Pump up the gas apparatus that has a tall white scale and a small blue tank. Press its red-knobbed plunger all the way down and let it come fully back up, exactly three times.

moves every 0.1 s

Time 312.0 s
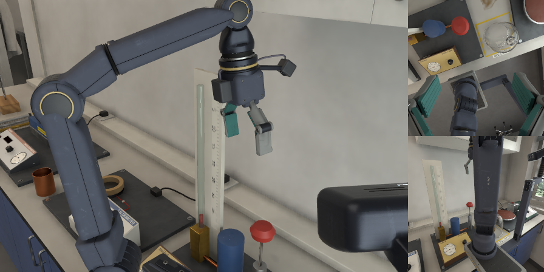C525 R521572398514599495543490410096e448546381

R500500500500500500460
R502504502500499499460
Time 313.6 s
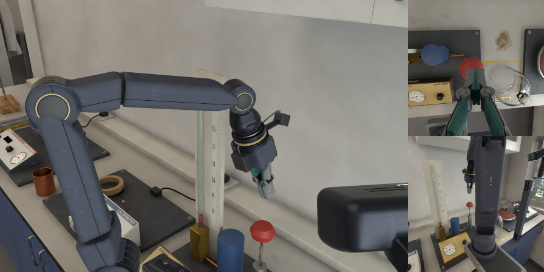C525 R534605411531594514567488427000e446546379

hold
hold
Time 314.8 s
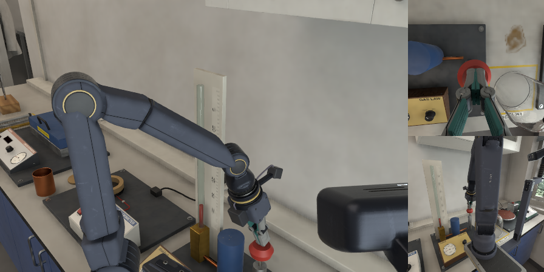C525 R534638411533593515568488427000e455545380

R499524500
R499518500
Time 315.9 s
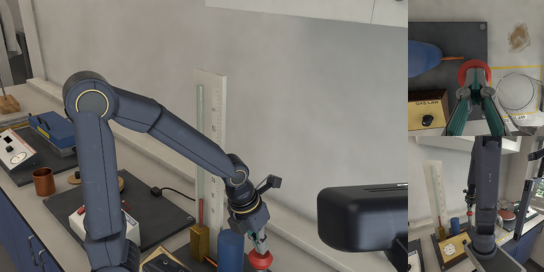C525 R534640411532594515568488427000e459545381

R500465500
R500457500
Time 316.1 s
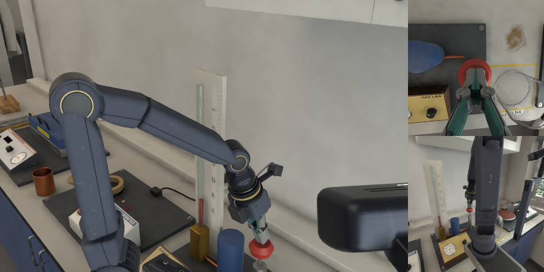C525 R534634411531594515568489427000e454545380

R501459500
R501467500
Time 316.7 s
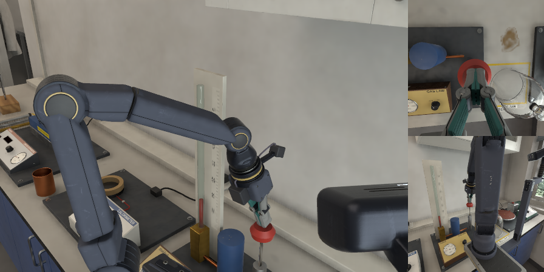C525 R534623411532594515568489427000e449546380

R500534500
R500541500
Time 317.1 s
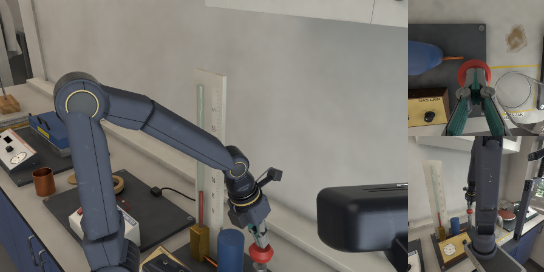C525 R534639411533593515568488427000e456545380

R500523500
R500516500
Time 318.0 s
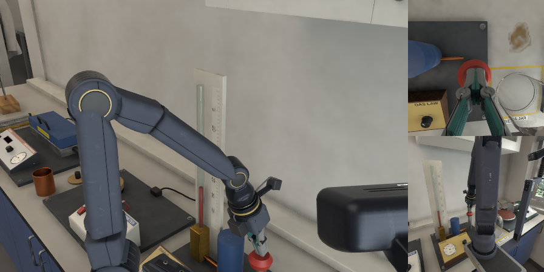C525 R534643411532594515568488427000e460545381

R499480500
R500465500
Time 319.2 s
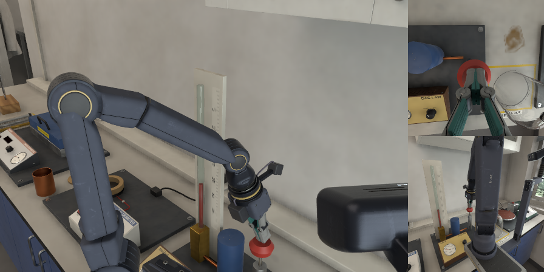C525 R534634411533593515568488427000e454545380

R499535500
R499526500
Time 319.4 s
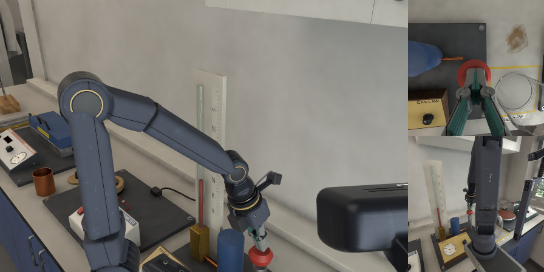C525 R534640411533593515567488427000e458545380

R499519500
R499514500
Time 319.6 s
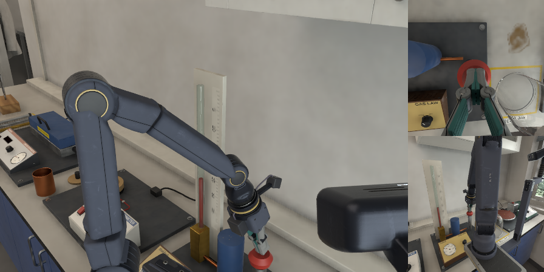C525 R534642411533593515567488427000e459545381

R499513500
R499512500
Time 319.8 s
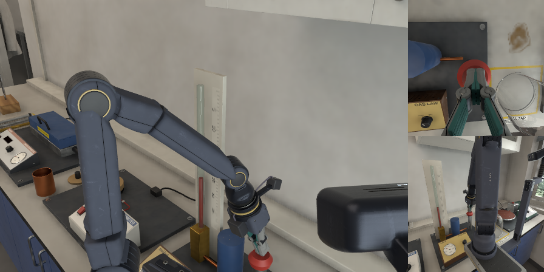C525 R534643411533593515568488427000e460545381

R499511500
hold
hold
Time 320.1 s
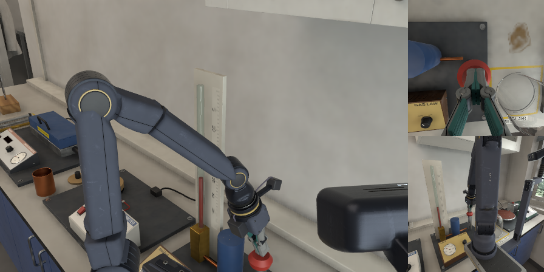C525 R534643411533593515568488427000e460545381

R499495500
R499480500
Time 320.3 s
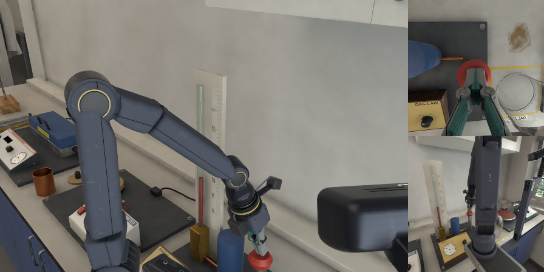C525 R534642411532594515568488427000e459545381

R500465500
R500456500500500500540
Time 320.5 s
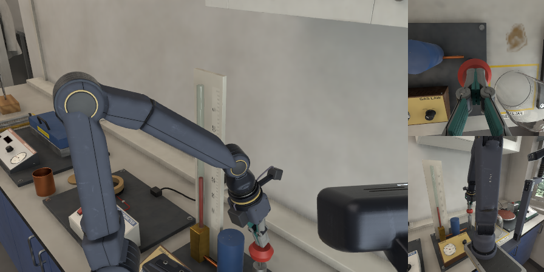C525 R534634411531594515568489427000e454545380

R501453500500500499540
R500454500500500499540
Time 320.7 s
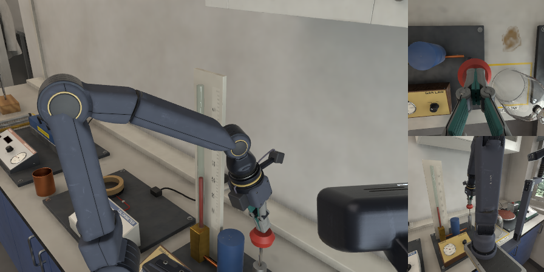C525 R534624411532594515568488427000e449546380

R498456499500500500540
R495458498500500500540
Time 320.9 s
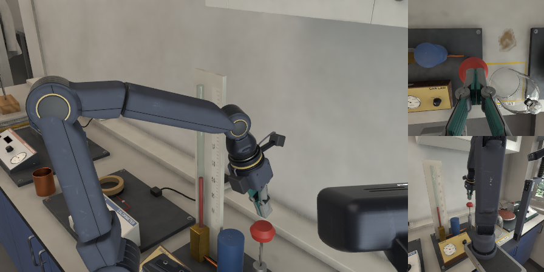C525 R533614411532594515568488427002e446546379

R492461496500500500540
R488464495500500500540
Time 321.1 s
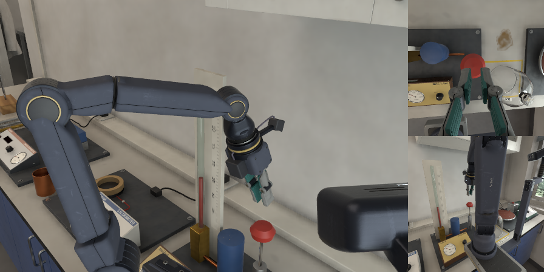C525 R532608410532594515568488427013e442547379

R486468494500500500540
R484473493500500500540
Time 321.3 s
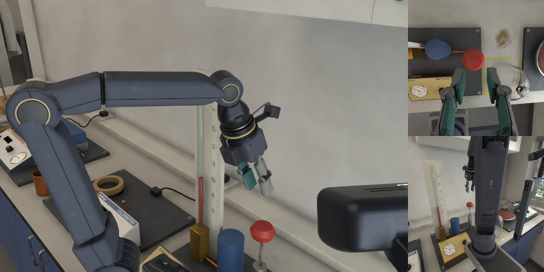C525 R528599409532594515568488427035e439548378

R484479493500500500540
R486484493499500500540
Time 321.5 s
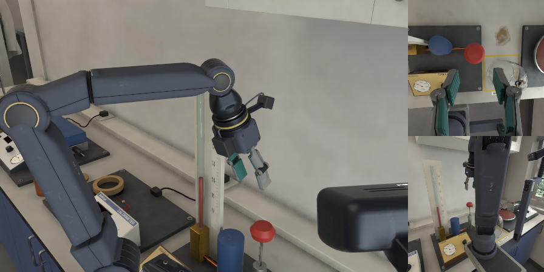C525 R525594407532593515568488427053e435549378

R489489494499500501540
R492493496500500501534
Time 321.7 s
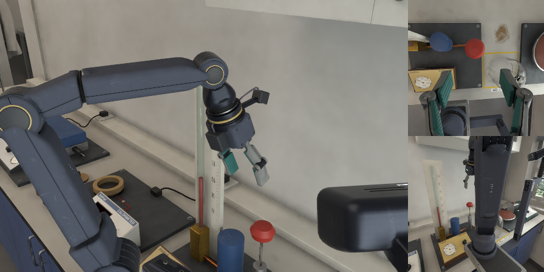C525 R522592406532594514568488427071e433550378

hold
R499499500
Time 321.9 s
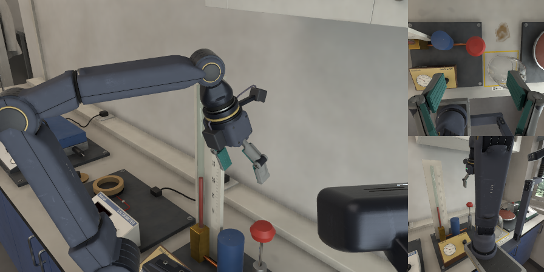C525 R521591406532594514568488427084e432550378

hold
hold
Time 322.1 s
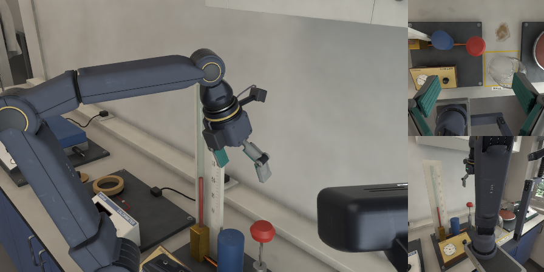C525 R521591406532594514568488427096e432550378

hold
hold
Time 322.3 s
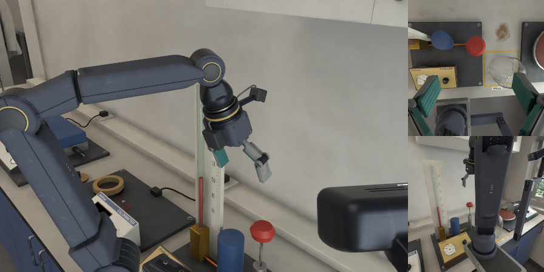C525 R521591406532594514568488427096e432550378

hold
hold
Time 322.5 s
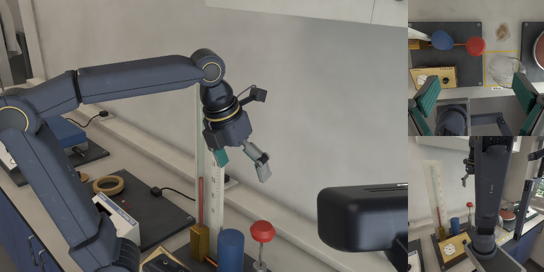C525 R521591406532594514568488427096e432550378

hold
hold
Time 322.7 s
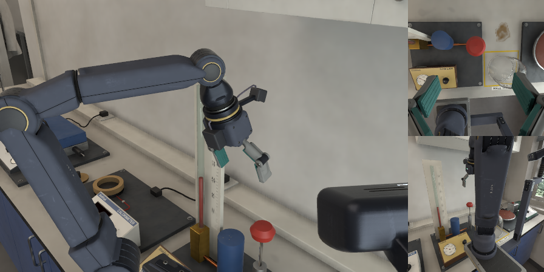C525 R521591406532594514568488427096e432550378

done
